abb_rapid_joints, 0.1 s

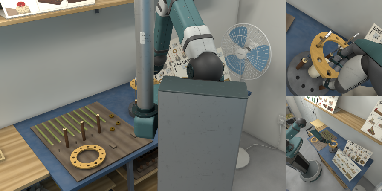R joints -31 48 112 -17 2, 521 295 1041, -1 1 -100, 87 50 0, 23, tips 15 26 124, 25 64 126, 6 64 125. Torso joints 888. Base. Camera -846 -12 1764, 85 21 -48, 23 -97 -2
MoveAbsJ [-30.9,48.2,112.1,-17.4,1.5], vmax, fine, tool0;
g_MoveTo 22.7;
Set_thumb [15.1,26.3,124.4];
Set_index [24.6,64.4,126.2];
Set_middle [5.8,63.6,125.4];
Set_torso [887.7];
Set_base [0.0,0.0,0.0];

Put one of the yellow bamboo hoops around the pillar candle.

MoveAbsJ [-31.0,51.5,110.8,-19.5,1.6], vmax, fine, tool0;
g_MoveTo 8.2;
Set_thumb [17.5,47.3,118.4];
Set_index [22.5,51.4,122.2];
Set_middle [5.4,55.0,122.1];
